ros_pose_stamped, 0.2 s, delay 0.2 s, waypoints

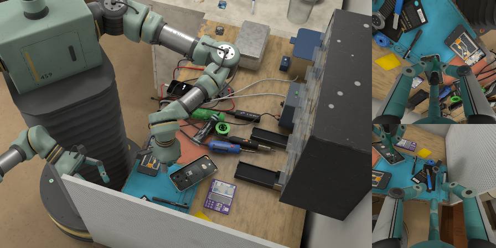R 411 -30 141, 71 50 -50, 49 -86 -15, 36, tips 0 -26 146, 23 13 147, -22 12 146. L 434 188 126, 0 0 -100, -92 -40 0, 6, tips 0 14 146, 10 -5 147, -8 -3 146. Base. Camera 1015 -79 1259, -50 29 -82, 48 87 1
right_pose: {position: {x: 0.4112, y: -0.0297, z: 0.1412}, orientation: {x: -0.846, y: -0.188, z: -0.461, w: 0.190}}
right_gripper: {position: 0.0355}
right_thumb: {thumb_x: 0.0000, thumb_y: -0.0259, thumb_z: 0.1465}
right_index: {index_x: 0.0228, index_y: 0.0131, index_z: 0.1468}
right_middle: {middle_x: -0.0217, middle_y: 0.0125, middle_z: 0.1462}
left_pose: {position: {x: 0.4339, y: 0.1885, z: 0.1261}, orientation: {x: 0.837, y: -0.547, z: -0.001, w: 0.001}}
left_gripper: {position: 0.0061}
left_thumb: {thumb_x: 0.0000, thumb_y: 0.0139, thumb_z: 0.1460}
left_index: {index_x: 0.0095, index_y: -0.0047, index_z: 0.1465}
left_middle: {middle_x: -0.0080, middle_y: -0.0034, middle_z: 0.1458}
base: {forward: 0.0000, left: 0.0000, turn_left: 0.000}

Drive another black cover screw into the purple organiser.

right_pose: {position: {x: 0.4113, y: -0.0299, z: 0.1411}, orientation: {x: -0.846, y: -0.188, z: -0.461, w: 0.190}}
right_gripper: {position: 0.0357}
right_thumb: {thumb_x: 0.0000, thumb_y: -0.0254, thumb_z: 0.1461}
right_index: {index_x: 0.0223, index_y: 0.0132, index_z: 0.1462}
right_middle: {middle_x: -0.0209, middle_y: 0.0124, middle_z: 0.1459}
left_pose: {position: {x: 0.4726, y: 0.2159, z: 0.1260}, orientation: {x: 0.990, y: -0.142, z: -0.001, w: 0.001}}
left_gripper: {position: 0.0345}
left_thumb: {thumb_x: 0.0000, thumb_y: -0.0191, thumb_z: 0.1221}
left_index: {index_x: -0.0212, index_y: 0.0183, index_z: 0.1167}
left_middle: {middle_x: 0.0209, middle_y: 0.0196, middle_z: 0.1168}
base: {forward: -0.0005, left: 0.0003, turn_left: 0.000}
